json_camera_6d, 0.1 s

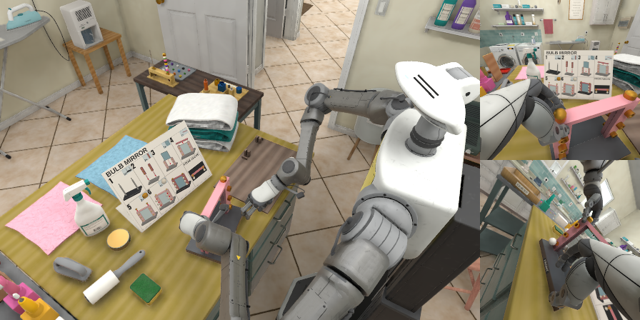R 55 205 1223, -29 65 71, -81 22 -54, 51, tips 13 17 134, 26 84 135, 7 84 135, -11 44 71. L -129 206 1061, 20 20 96, 93 26 -25, 24, tips 15 -29 133, 25 -69 135, 5 -69 135, -11 -47 60. Base. Camera 1120, -1 -69 -72
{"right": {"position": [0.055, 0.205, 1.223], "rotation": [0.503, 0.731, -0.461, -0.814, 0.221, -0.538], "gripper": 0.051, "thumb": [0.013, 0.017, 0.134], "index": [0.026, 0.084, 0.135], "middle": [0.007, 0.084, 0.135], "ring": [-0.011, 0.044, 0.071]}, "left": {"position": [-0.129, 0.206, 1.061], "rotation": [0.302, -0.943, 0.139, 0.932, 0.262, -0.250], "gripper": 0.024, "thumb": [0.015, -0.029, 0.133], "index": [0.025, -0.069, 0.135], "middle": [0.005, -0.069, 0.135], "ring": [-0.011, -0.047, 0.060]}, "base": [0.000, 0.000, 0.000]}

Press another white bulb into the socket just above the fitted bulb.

{"right": {"position": [0.070, 0.183, 1.240], "rotation": [0.442, 0.668, -0.599, -0.871, 0.158, -0.466], "gripper": 0.051, "thumb": [0.013, 0.017, 0.134], "index": [0.026, 0.084, 0.135], "middle": [0.007, 0.085, 0.135], "ring": [-0.011, 0.044, 0.071]}, "left": {"position": [-0.129, 0.207, 1.062], "rotation": [0.301, -0.943, 0.140, 0.932, 0.260, -0.250], "gripper": 0.009, "thumb": [0.020, -0.071, 0.115], "index": [0.022, -0.046, 0.126], "middle": [0.005, -0.048, 0.125], "ring": [-0.011, -0.046, 0.061]}, "base": [0.000, 0.000, 0.000]}
